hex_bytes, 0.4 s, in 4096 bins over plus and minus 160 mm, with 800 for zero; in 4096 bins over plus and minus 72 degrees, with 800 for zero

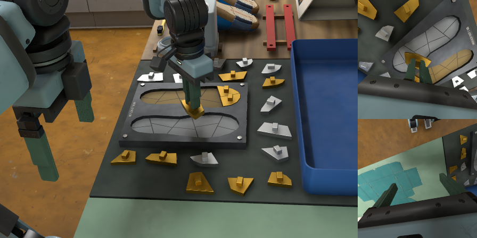R -180 395 500, 0 100 0, 23 0 97, 110. L -22 614 888, 0 100 0, -51 0 86, 11. Base. Camera 695, -5 60 80, 100 9 0

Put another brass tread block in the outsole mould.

8008008008008008000005499B38588058073B5FFF800800800
